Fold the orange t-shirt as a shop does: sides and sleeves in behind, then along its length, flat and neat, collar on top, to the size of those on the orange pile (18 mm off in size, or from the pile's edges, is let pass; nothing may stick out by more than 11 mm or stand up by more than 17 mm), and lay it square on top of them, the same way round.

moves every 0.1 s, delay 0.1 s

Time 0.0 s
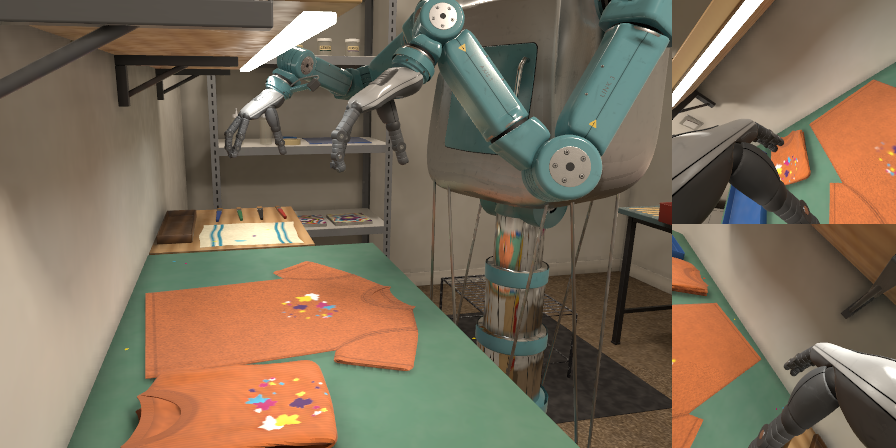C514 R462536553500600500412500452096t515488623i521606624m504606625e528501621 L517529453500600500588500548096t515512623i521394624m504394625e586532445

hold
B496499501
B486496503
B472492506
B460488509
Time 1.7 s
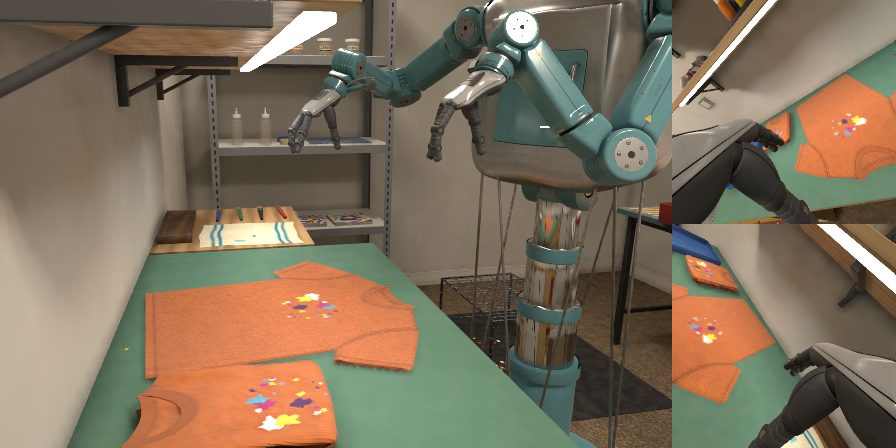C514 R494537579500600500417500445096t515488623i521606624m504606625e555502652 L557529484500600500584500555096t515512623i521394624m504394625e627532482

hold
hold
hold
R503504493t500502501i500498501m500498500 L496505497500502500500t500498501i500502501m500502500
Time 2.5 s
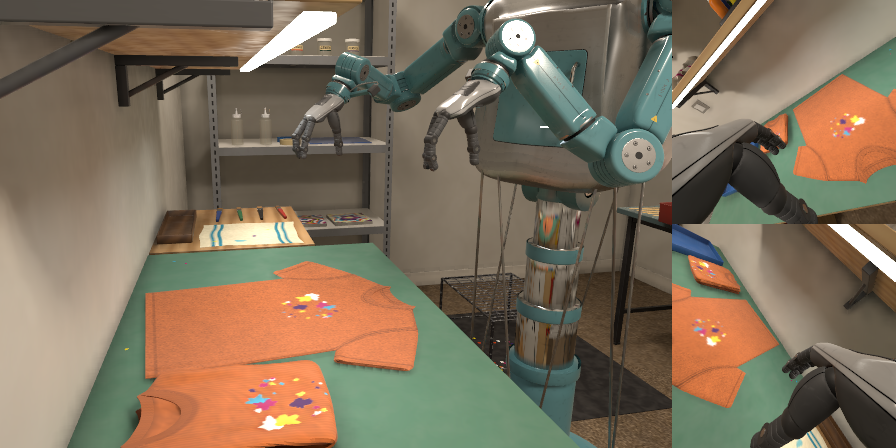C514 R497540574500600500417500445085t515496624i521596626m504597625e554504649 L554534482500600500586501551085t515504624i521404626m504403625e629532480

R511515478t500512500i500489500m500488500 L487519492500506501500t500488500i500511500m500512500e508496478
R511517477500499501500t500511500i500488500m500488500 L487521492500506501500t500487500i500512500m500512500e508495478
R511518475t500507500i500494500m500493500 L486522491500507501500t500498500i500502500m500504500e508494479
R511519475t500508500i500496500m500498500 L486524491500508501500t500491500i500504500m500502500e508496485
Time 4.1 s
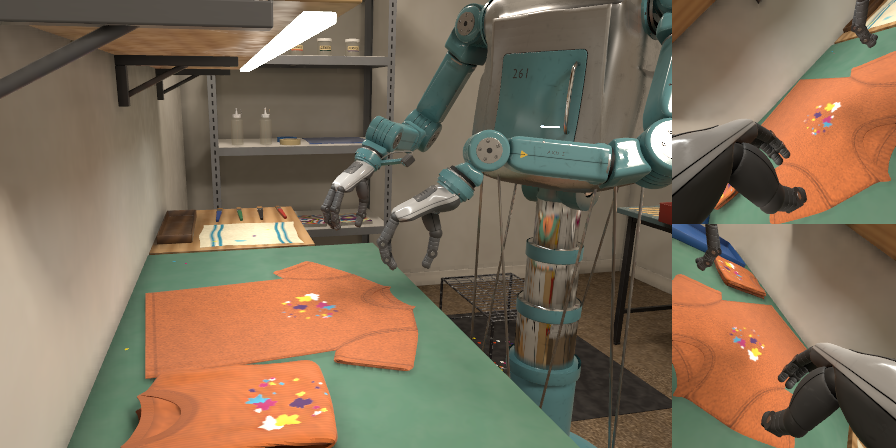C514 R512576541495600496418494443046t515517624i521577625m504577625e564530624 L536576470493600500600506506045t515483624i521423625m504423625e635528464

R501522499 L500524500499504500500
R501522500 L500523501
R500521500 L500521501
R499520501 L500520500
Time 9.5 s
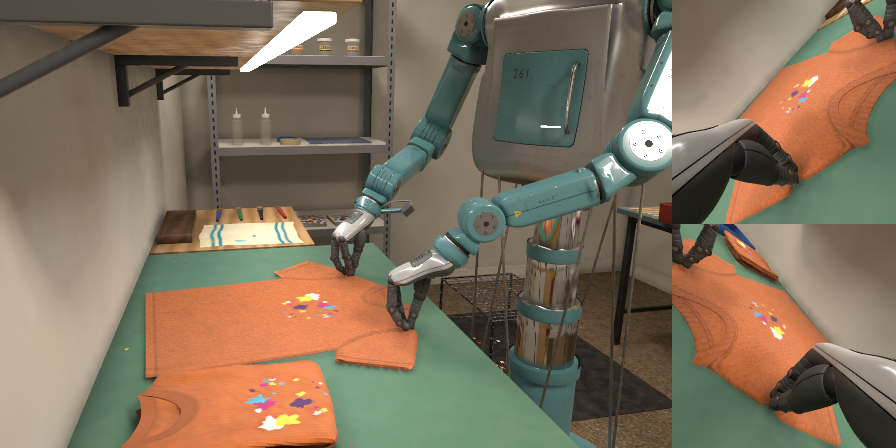C514 R512602541495600496418494443000t514537626i521546624m504547625e570535616 L535603471494600500600506501000t515460626i522451625m504452626e629528471

Rt505535483i497481490m501490494 Lt504464483i497522489m501511494
hold
hold
hold
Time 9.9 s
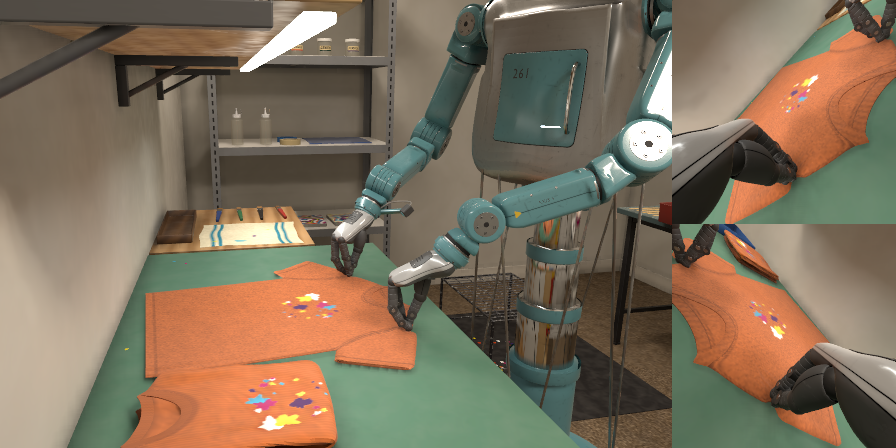C514 R512603541495600496418494443000t514542625i521546624m505545624e570535616 L535603470494600500600506501000t514456625i521450625m504456624e629528471

hold
R500499500 L500499500
R500496500 L500496500
R499494500 L500494500
R500492501 L500492500
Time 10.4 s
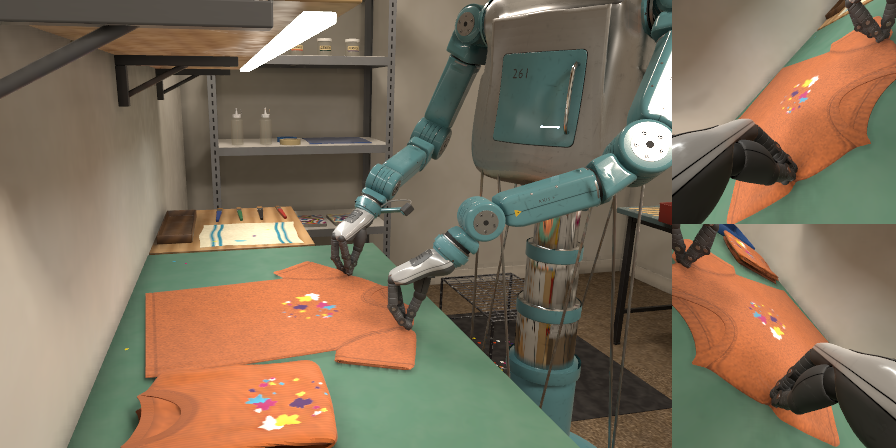C514 R512602541495600496418494443000t514542625i521546624m505545624e570535617 L535602470494600500600506501000t514455625i521450625m504456624e629529470

R500491500 L500491500t505469485
R500491500 L500491500
R500491500t501501500i500502501m499504501 L500491500
R500491500i500504501m499506501 L500491500t501502500i500499500m500494501
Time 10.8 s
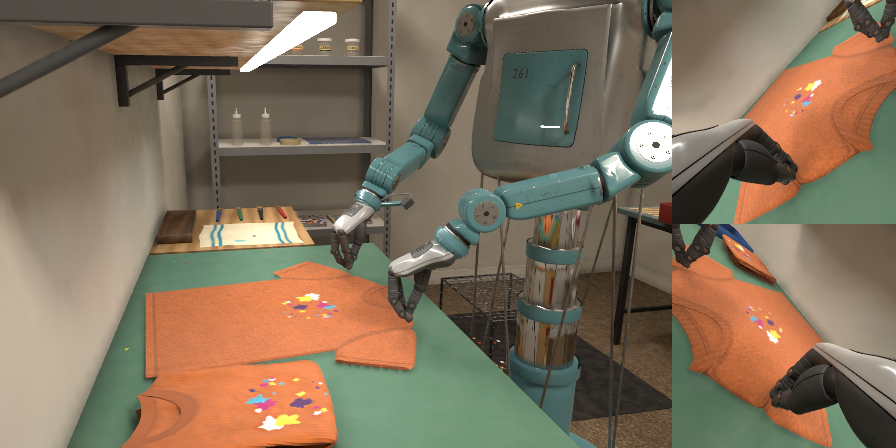C514 R512598541495600496418494443000t514542625i521546624m505545624e570534618 L535598470494600500600506501000t514455625i521450625m504456624e630529469

R500491500 L500491500
R500491500t501505498i499499499m500502500 L500492500
R500493500t502513495i499493497m501497498 L500493500t501494497i499505498m500499500
R500495500t502512496m501497499 L500495500t501491497i499507498m500501500
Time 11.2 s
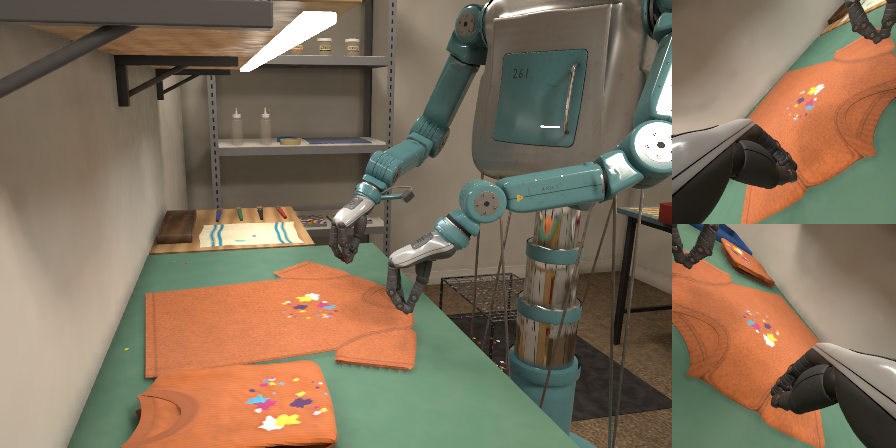C514 R512594541495600496418494443000t514542625i521551625m504550625e569534619 L535594470494600500600506501000t515458625i522448626m504451624e632529468

R500497500t502507498i499496499m500498500 L500497500t501494498i499505498m500501500
Rt501503499i500498500m500499500 Lt501497499i499503499m500499500
Rt501502499i500499500m500500499 Lt500499499i500501499m500498500
Rt501501499i500499499m500500499 L500500500
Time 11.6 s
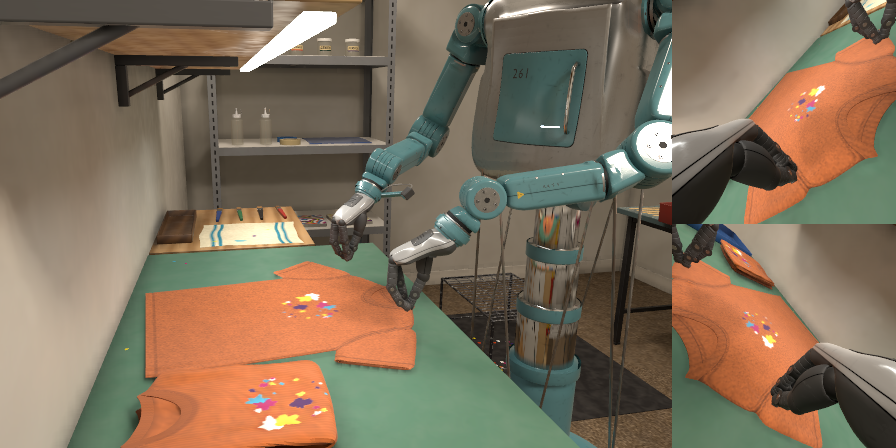C514 R512593541495600496418494443000t514542625i522551626m504550625e569534620 L535593470494600500600506501000t514458625i521450625m504452624e632529468

Lm500499501
Rt501503499
Li500499500
Rt501504499
Lt501497499
hold
Ri501502500 Li501498500
hold
Rt501503498
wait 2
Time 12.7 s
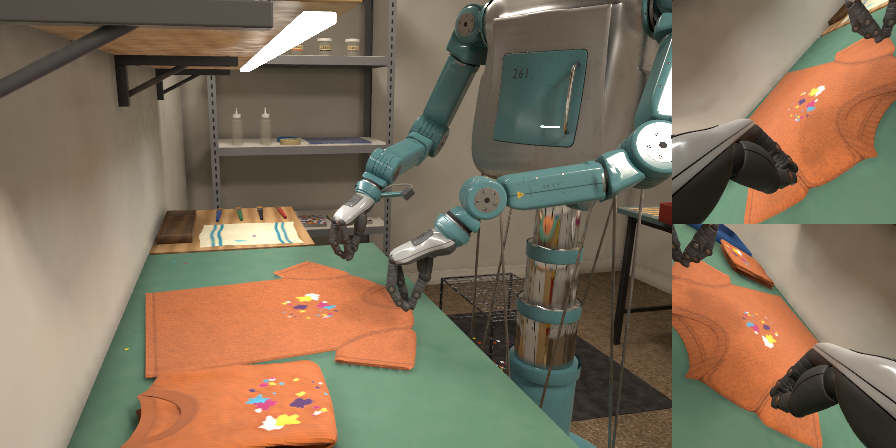C514 R512593541495600496418494443000t513540624i522548625m504550625e569534620 L535593470494600500600506501000t514460625i522451625m504450625e632529468

Rt501505499m500499500
Rt501505499i500502500
Ri500502500
hold
Rt501504499 Lt500497499
Ri501502500
hold
Ri501503500
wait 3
Rt501503498
hold
hold
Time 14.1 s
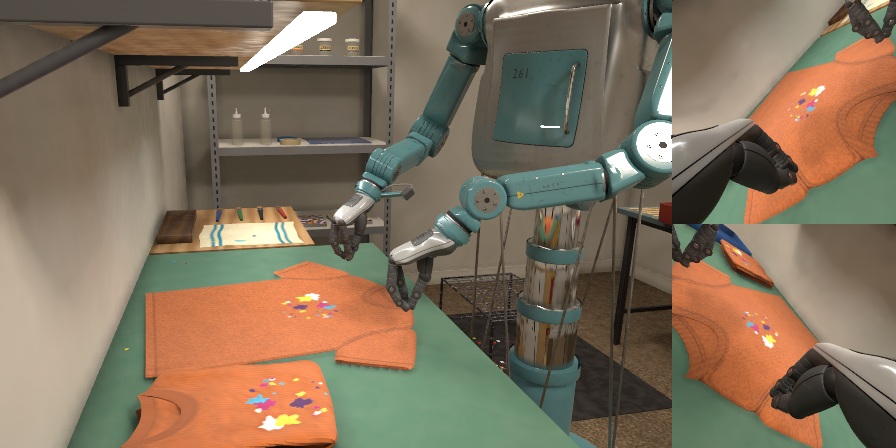C514 R512593541495600496418494443000t513540624i522548625m504549625e569534620 L535593470494600500600506501000t513460624i522451625m504450625e632529468

Rt501504499
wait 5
R498500499t500503499i501504501m500501500e495499499 L499500500t501498499i501494501m500499500
R496500497t500491501i502517504m500513502 L497500500t500508500i502485503m500491501
R494500496501500500500t500473501i502531503m499532503 L496500500500500499500t500523500i502471503m500480501
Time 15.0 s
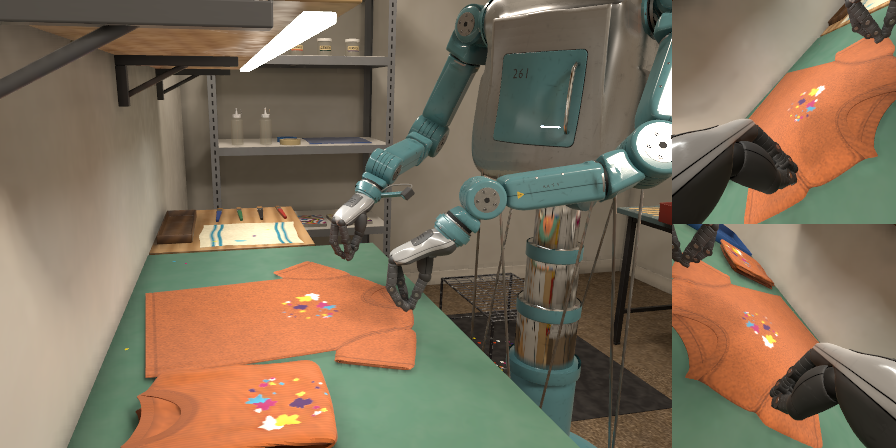C514 R512593541495600496418494443000t513540624i522548625m504549625e568533619 L535593470494600500600506501000t513460624i522451625m504450625e632529468

R494501496t501465500i502540501m500533501 L496501500t500529500i501472501m500471500
R494501496500500499500t501471499i500528498m500522499 L496501500501500499500i500476498
R494501495500500499500t501484499i498516497m501513498 L496501500501500499500t501512499i498487496m500486499
R493502495 L495501500500500498500
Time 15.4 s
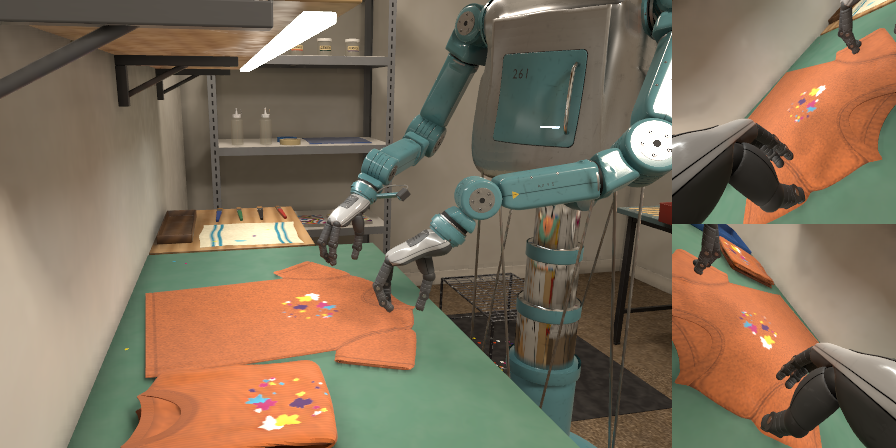C514 R509593539496600497418495443058t514510625i524585628m504582627e566533617 L534594470495600500600505501046t514485625i523424628m504424626e630528468

R492502494501500499500t500499500i498501499 L495502500m500498500
R493502494 L495502500500500498500m500499500
R493502495 L496502500
R494503496501500499500t501501501i499499500 L496502500500500499500t501499501i500501500
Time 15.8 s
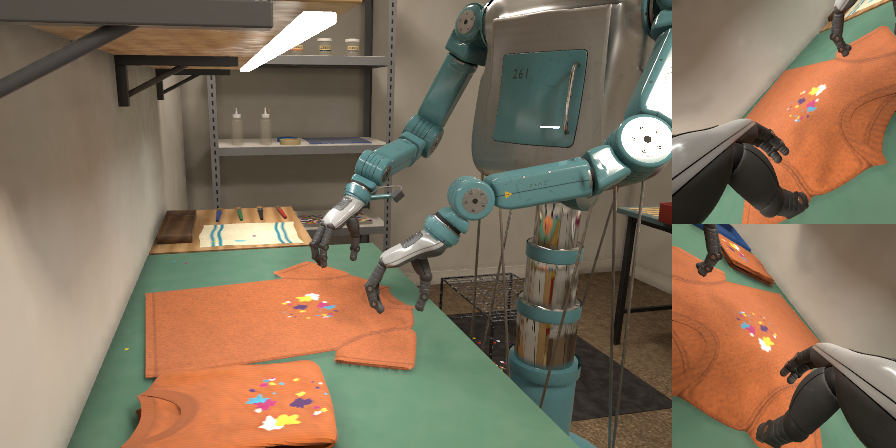C514 R506594537497600498418496443069t514504624i522589626m504588626e564533614 L532594470498600500600502501056t514489624i522417625m504419625e626526469

R494503496 L496504500500500498500
R495503496t501501500 L496504500500500498500
R495504497500500499500 L497503499500500498500
R496503497501500499500 L498503500
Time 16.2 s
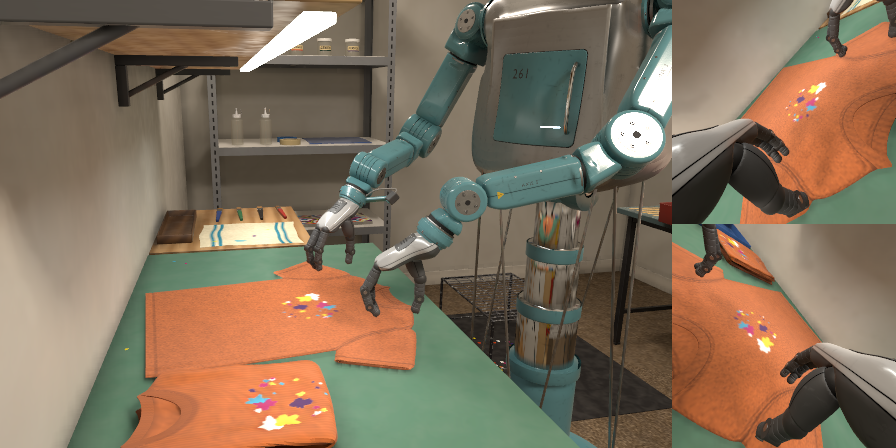C514 R504596535498600499418498443068t515505625i521588626m504588626e562533610 L530596470501600500600499501055t515488625i521418625m504418625e622525470

R497503498501500499500 L498504500500500499500
R499504499 L498504500500500498500
R499504499 L499504500
R499504499 L500504500
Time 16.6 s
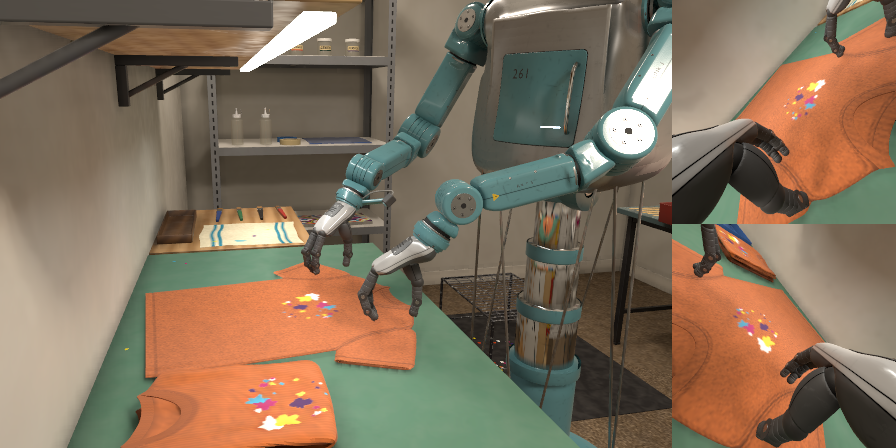C514 R502597534500600500418500443067t515506624i521588626m504588626e561533608 L529597470503600500600497501055t515488625i521418625m504418625e620524471

R500505500 L500505500
R500505500 L500505500
R500505500 L500506500
R500505500 L500505500
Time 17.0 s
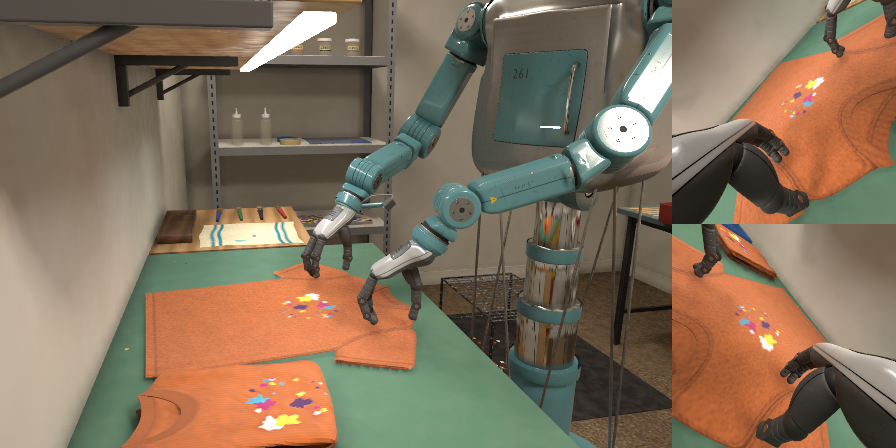C514 R502599534500600500418500443067t515506624i521588626m504588626e561533607 L529599470504600500600496501055t515488625i521418625m504418625e618523472

R500506500 L500505500
R500506500 L500505500
R500504500 L500505500
R500504501 L500504500
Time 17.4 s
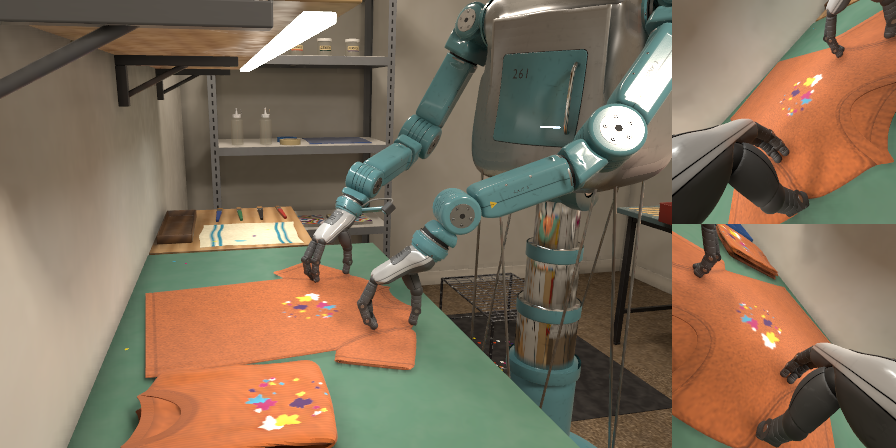C514 R502601534500600500418500443067t515506624i521588626m504588626e561533606 L529602470503600500600497501055t515488625i521418625m504418625e617523473

R500504501 L500503500
R500502500 L500502500
hold
hold
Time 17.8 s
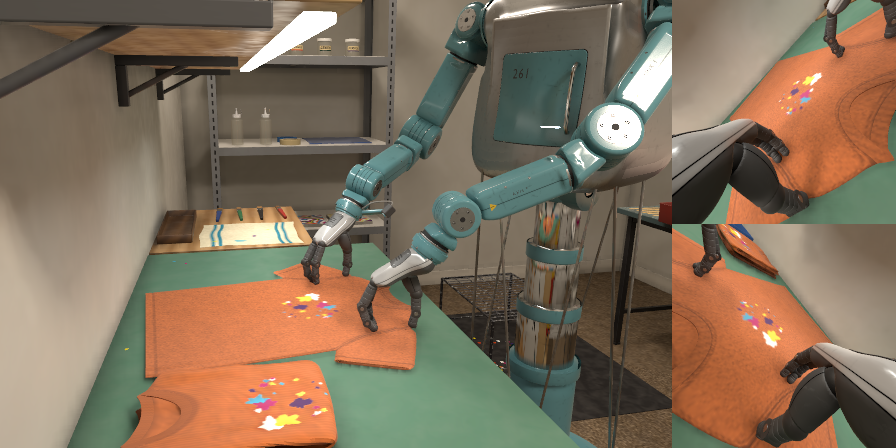C514 R502603534499600500418499443067t515506624i521588626m504588626e561533606 L529603470503600500600497501054t515488625i521419625m504419625e616522474

Rt500506500i500496500m500494500 Lt500495500i500506500m500505500
Rt500512500i500490500m500489500 Lt500489500i500511500m500511500
Rt500513500i500489500m500488500 Lt500489500i500512500m500512500
Rt500511500i500489500m500488500 Lt500489500i500512500m500512500
Rt500510500i500488500m500487500 Lt500495499i499504499m500501500
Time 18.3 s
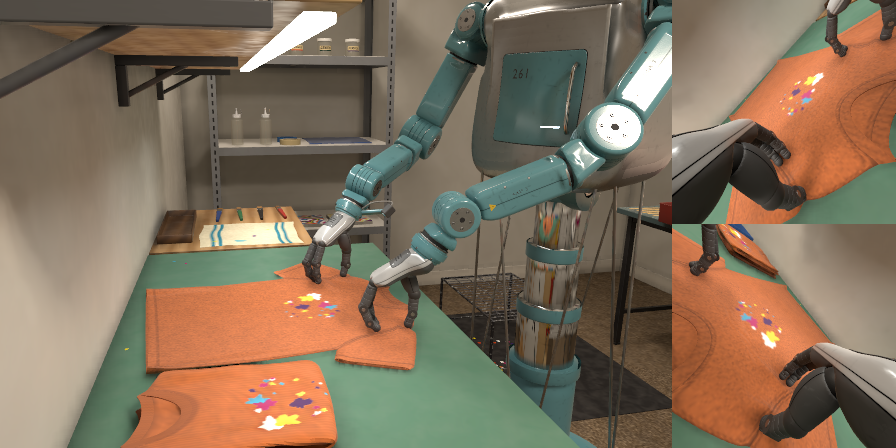C514 R502603534499600500418499443051t515514624i521580626m505580626e561533606 L529603470503600500600497501038t515480625i522426626m504427625e616522474

Rt500509500i500492500m500494500 Lt501484496i499512497m500505499
Rt500504500i500494500m500494500 Lt502473491i499519494m500509497
Rt500503500i500496500 Lt502473490i499520494m500511497
Rt500500499i500497499m500498499 Lt502482493
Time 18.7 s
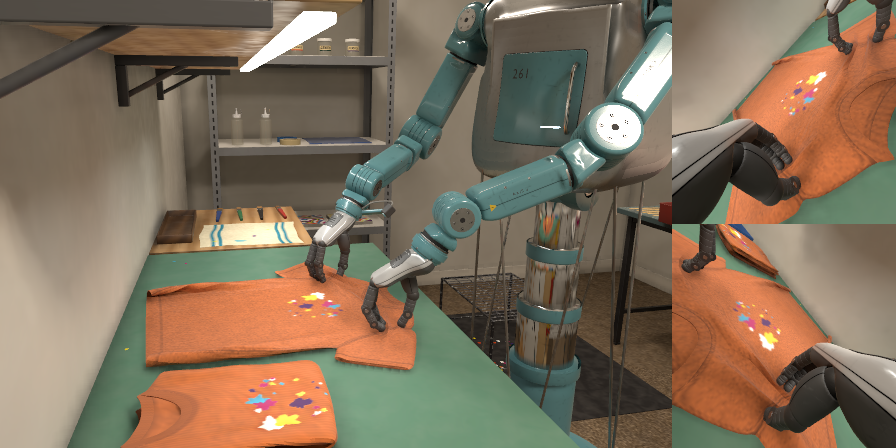C514 R502603534499600500418499443033t515523625i521571626m505571626e561533606 L529603470503600500600497501012t516464622i521439623m504434624e616522474

Rt501512497i500491497m500495498 Lt501495499i500505499m500504499
Rt502522494i500485496m500492497 Lt501502502i500503500m500501501
Rt502525492i499483495m500491497 Lt500505503i500501501m500499502
Rt501517495i499489497 Lt500506503i500500501m500499502
